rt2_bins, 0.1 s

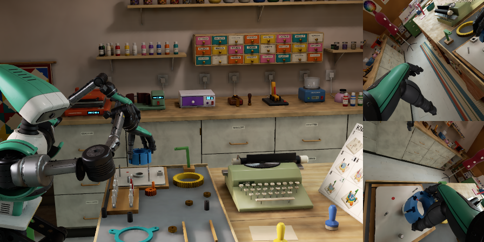R 482 128 132, 0 0 -100, 66 75 0, 88, tips 15 -3 125, 21 101 125, 4 100 126, -13 96 122, -28 97 106. L 418 431 200, 0 -1 -100, -100 0 0, 96, tips 15 12 123, 21 -106 124, 4 -106 125, -13 -107 122, -28 -104 102. Base. Camera 527 -1713 701, 7 97 -23, 100 -8 -2

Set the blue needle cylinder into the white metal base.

0 127 131 117 128 128 128 61 128 128 128 128 128 128 128 128 128 128 128 128 128 128 128 128 128 128 128 128 128 0 128 128 128 128 128 128 128 128 128 128 128 128 128 128 128 128 128 128
